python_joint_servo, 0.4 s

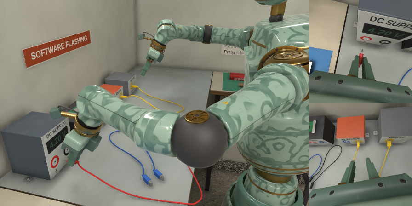R joints 94 47 -77 109 -142 96 21, 578 -189 169, 47 11 -88, 22 -98 -1, 30. L joints 87 60 -82 93 -134 75 13, 613 362 76, 44 -1 -90, -4 -100 -1, 11. Torso joints 268. Base. Camera 244 851 511, 24 -88 -42, -97 -26 0
right.servo_j([1.641, 0.813, -1.342, 1.903, -2.478, 1.675, 0.359])
right.gripper.move(0.030)
left.servo_j([1.512, 1.042, -1.437, 1.625, -2.332, 1.317, 0.233])
left.gripper.move(0.011)
torso.move(0.268)
base.move(0.000, 0.000, 0.000)

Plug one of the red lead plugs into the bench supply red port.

right.servo_j([1.640, 0.813, -1.342, 1.902, -2.478, 1.674, 0.359])
left.servo_j([1.462, 1.004, -1.434, 1.588, -2.383, 1.263, 0.330])
left.gripper.move(0.000)
